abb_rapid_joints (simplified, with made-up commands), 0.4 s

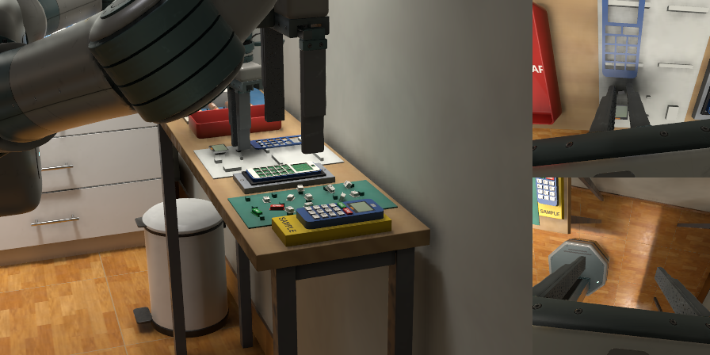R joints 131 67 -100 123 -61 104 -121, 417 -362 255, 0 0 -100, 0 -100 0, 128. L joints 96 58 -100 115 -89 84 -113, 538 326 20, 0 0 -100, 18 -98 0, 19. Torso joints 599. Camera 93 -1325 555, 27 90 -34, 95 -30 -3
T_ROB_R: MoveAbsJ [131.3,67.2,-100.2,123.5,-61.0,104.2,-121.5], v10, fine, tool0;
T_ROB_R: g_MoveTo 128.0;
T_ROB_L: MoveAbsJ [96.1,58.3,-99.8,115.0,-89.2,84.3,-113.2], v10, fine, tool0;
T_ROB_L: g_MoveTo 18.7;
Set_torso [599.4];

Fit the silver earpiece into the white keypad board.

T_ROB_L: MoveAbsJ [95.6,58.3,-100.0,115.0,-89.8,84.0,-113.1], v10, fine, tool0;
